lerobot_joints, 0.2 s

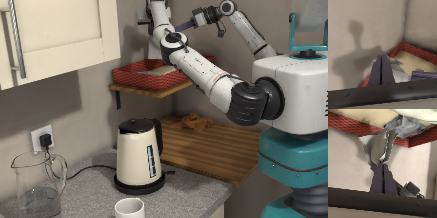R joints 82 -7 -18 61 37 -72 -8, 720 61 462, 69 62 -37, -67 75 0, 2. L joints 109 9 -72 30 -98 58 0, 801 104 463, 79 -32 -53, -37 -93 0, 2. Torso joints 409. Base. Camera -643 869 672, 83 -46 -33, -50 -86 -4
{"right_j1.pos": 82.1, "right_j2.pos": -7.3, "right_j3.pos": -17.6, "right_j4.pos": 60.9, "right_j5.pos": 37.4, "right_j6.pos": -71.9, "right_j7.pos": -7.8, "right_grip.pos": 2, "left_j1.pos": 108.9, "left_j2.pos": 8.9, "left_j3.pos": -72.4, "left_j4.pos": 30.2, "left_j5.pos": -98.5, "left_j6.pos": 58.1, "left_j7.pos": 0.5, "left_grip.pos": 1, "t1.pos": 408.5, "forward.pos": 0.0, "left.pos": 0.0, "turn_left.pos": 0.0}

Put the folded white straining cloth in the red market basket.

{"right_j1.pos": 82.1, "right_j2.pos": -7.8, "right_j3.pos": -17.8, "right_j4.pos": 56.7, "right_j5.pos": 38.3, "right_j6.pos": -69.4, "right_j7.pos": -10.8, "right_grip.pos": 4, "left_j1.pos": 106.2, "left_j2.pos": 9.6, "left_j3.pos": -71.7, "left_j4.pos": 30.0, "left_j5.pos": -97.9, "left_j6.pos": 54.6, "left_j7.pos": -2.8, "left_grip.pos": 3, "t1.pos": 408.6, "forward.pos": 0.1, "left.pos": 0.0, "turn_left.pos": 0.0}
